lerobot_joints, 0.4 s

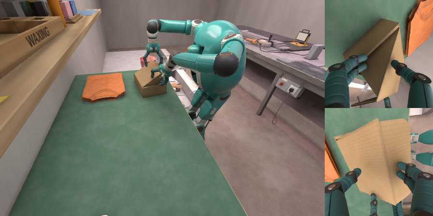R joints 98 42 -65 101 -87 96 83, 436 -38 174, 0 1 -100, -100 5 0, 80, tips 0 -49 146, 12 48 147, -12 48 146. L joints 82 75 -75 130 -111 42 50, 438 95 120, 34 -53 -78, 75 -35 56, 53, tips 0 36 145, 12 -34 147, -12 -35 146. Torso joints 465. Base. Camera 620 976 585, -19 -76 -62, -97 23 1
{"right_j1.pos": 97.6, "right_j2.pos": 41.8, "right_j3.pos": -65.0, "right_j4.pos": 101.2, "right_j5.pos": -86.9, "right_j6.pos": 96.5, "right_j7.pos": 82.8, "right_grip.pos": 64, "right_thumb_x.pos": 0.0, "right_thumb_y.pos": -49.2, "right_thumb_z.pos": 145.7, "right_index_x.pos": 11.5, "right_index_y.pos": 48.0, "right_index_z.pos": 146.6, "right_middle_x.pos": -11.5, "right_middle_y.pos": 48.0, "right_middle_z.pos": 146.5, "left_j1.pos": 81.5, "left_j2.pos": 74.9, "left_j3.pos": -74.9, "left_j4.pos": 129.5, "left_j5.pos": -110.6, "left_j6.pos": 42.0, "left_j7.pos": 50.5, "left_grip.pos": 42, "left_thumb_x.pos": 0.0, "left_thumb_y.pos": 36.1, "left_thumb_z.pos": 145.1, "left_index_x.pos": 11.5, "left_index_y.pos": -33.6, "left_index_z.pos": 146.9, "left_middle_x.pos": -11.5, "left_middle_y.pos": -35.0, "left_middle_z.pos": 146.3, "t1.pos": 464.8, "forward.pos": 0.0, "left.pos": 0.0, "turn_left.pos": 0.0}

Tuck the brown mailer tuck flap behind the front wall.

{"right_j1.pos": 99.1, "right_j2.pos": 43.7, "right_j3.pos": -64.3, "right_j4.pos": 113.1, "right_j5.pos": -91.9, "right_j6.pos": 94.9, "right_j7.pos": 82.8, "right_grip.pos": 64, "right_thumb_x.pos": 0.0, "right_thumb_y.pos": -48.8, "right_thumb_z.pos": 145.4, "right_index_x.pos": 11.5, "right_index_y.pos": 47.7, "right_index_z.pos": 146.5, "right_middle_x.pos": -11.5, "right_middle_y.pos": 48.0, "right_middle_z.pos": 146.4, "left_j1.pos": 81.5, "left_j2.pos": 74.7, "left_j3.pos": -74.9, "left_j4.pos": 129.4, "left_j5.pos": -110.6, "left_j6.pos": 42.1, "left_j7.pos": 50.6, "left_grip.pos": 30, "left_thumb_x.pos": 0.0, "left_thumb_y.pos": 33.3, "left_thumb_z.pos": 144.7, "left_index_x.pos": 11.5, "left_index_y.pos": -34.5, "left_index_z.pos": 146.8, "left_middle_x.pos": -11.5, "left_middle_y.pos": -31.9, "left_middle_z.pos": 146.3, "t1.pos": 464.8, "forward.pos": -0.2, "left.pos": 0.0, "turn_left.pos": 0.0}
